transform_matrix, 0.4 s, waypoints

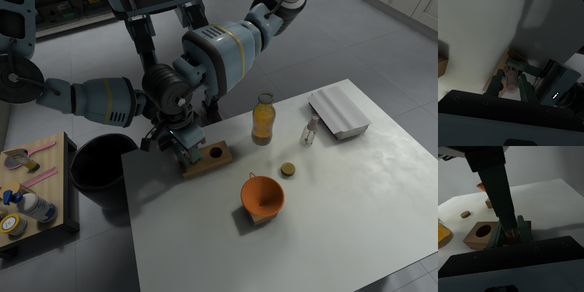R 523 -88 47, 95 24 -21, 24 -97 0, 28. L 518 -89 79, -1 1 -100, -93 -36 1, 34. Base. Camera 862 -95 565, -56 14 -82, 35 93 -8
right matrix: 0.203 0.244 0.948 0.523 0.055 -0.970 0.238 -0.088 0.978 0.004 -0.211 0.047; gripper: 0.028
left matrix: 0.357 -0.934 -0.008 0.518 -0.934 -0.357 0.006 -0.089 -0.008 0.006 -1.000 0.079; gripper: 0.034
base: 0.000 0.000 0.000

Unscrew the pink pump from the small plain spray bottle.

right matrix: 0.204 0.244 0.948 0.524 0.055 -0.970 0.238 -0.088 0.978 0.004 -0.211 0.047; gripper: 0.020
left matrix: -0.486 -0.874 -0.009 0.518 -0.874 0.486 0.001 -0.088 0.003 0.009 -1.000 0.080
